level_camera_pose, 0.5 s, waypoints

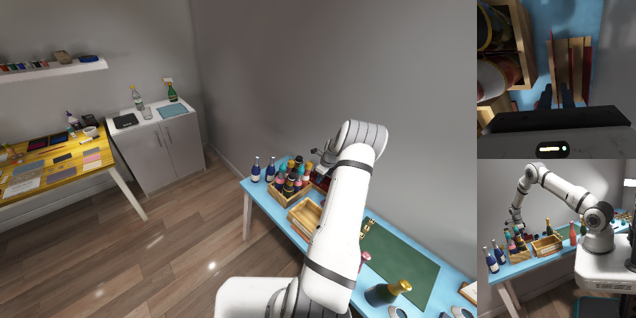R 436 707 624, 0 100 1, 78 -1 62, 17. Base. Head 1 42. Camera 775, 0 66 75, 100 0 0
R609677406500600501578499562017 B500500500 E500500

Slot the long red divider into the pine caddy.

R609681406500600501579499562017
